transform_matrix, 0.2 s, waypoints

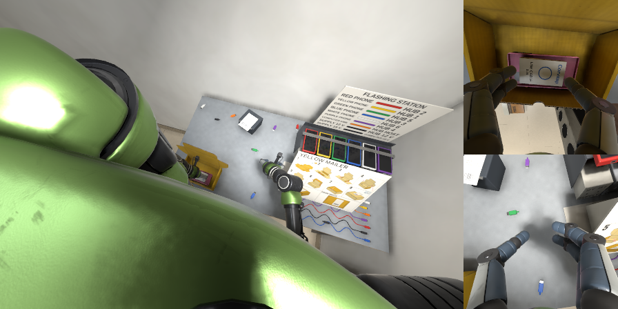R 421 -15 993, 57 7 -82, 13 -99 0, 35, tips 0 -27 145, 12 26 146, -12 26 146. L 188 318 888, 14 5 -99, 14 -99 -3, 76, tips 0 47 145, 12 -46 147, -12 -46 146. Base. Head 30 69. Camera 80 29 1815, 31 18 -93, 50 -86 0
right matrix: 0.815 0.126 0.566 0.421 0.102 -0.992 0.074 -0.015 0.571 -0.002 -0.821 0.993; gripper: 0.035; thumb: 0.000 -0.027 0.145; index: 0.012 0.026 0.146; middle: -0.012 0.026 0.146
left matrix: 0.980 0.137 0.143 0.188 0.131 -0.990 0.047 0.318 0.148 -0.027 -0.989 0.888; gripper: 0.076; thumb: 0.000 0.047 0.145; index: 0.012 -0.046 0.147; middle: -0.012 -0.046 0.146
base: 0.000 0.000 0.000
head: 0.527 1.199

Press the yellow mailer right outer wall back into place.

right matrix: 0.818 0.125 0.562 0.420 0.104 -0.992 0.069 -0.015 0.566 0.002 -0.824 0.992; gripper: 0.036; thumb: 0.000 -0.027 0.146; index: 0.012 0.026 0.147; middle: -0.012 0.026 0.147
left matrix: 0.958 0.134 0.254 0.187 0.109 -0.988 0.109 0.318 0.265 -0.077 -0.961 0.927; gripper: 0.063; thumb: 0.000 0.041 0.145; index: 0.012 -0.040 0.147; middle: -0.012 -0.040 0.146
head: 0.511 1.189
